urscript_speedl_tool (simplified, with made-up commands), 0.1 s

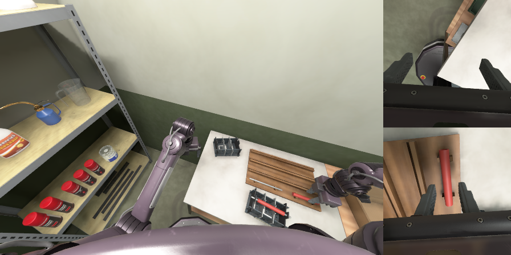R 577 687 152, 0 100 -1, -38 -1 -92, 36. L -30 568 311, 0 100 0, 100 0 6, 110. Base. Camera 1451, 0 76 65, 100 0 0

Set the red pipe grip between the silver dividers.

right: speedl(in_tool([-0.001, 0.000, 0.031, 0.00, 0.00, 0.00]), a=5)
right: rq_move(171)
left: speedl(in_tool([0.000, 0.000, 0.000, 0.00, 0.00, 0.00]), a=5)
left: rq_move(0)
set_base([0.000, 0.000, 0.00])
